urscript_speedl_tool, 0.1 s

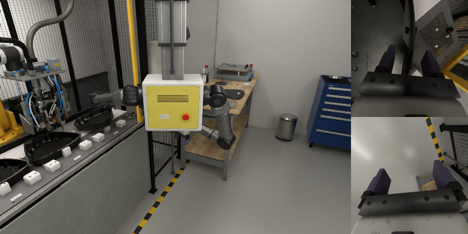R 37 825 1402, -14 99 0, -66 -9 75, 94. L -582 709 1764, 4 85 52, 94 -22 28, 58. Base. Camera 837, 0 41 91, 100 1 0

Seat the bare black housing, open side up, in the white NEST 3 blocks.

speedl(in_tool([0.000, 0.000, 0.000, 0.00, 0.00, 0.00]), a=5) # right
rq_move(0) # right
speedl(in_tool([-0.009, 0.002, 0.051, 0.00, 0.00, 0.00]), a=5) # left
rq_move(128) # left
set_base([0.000, 0.000, 0.00])
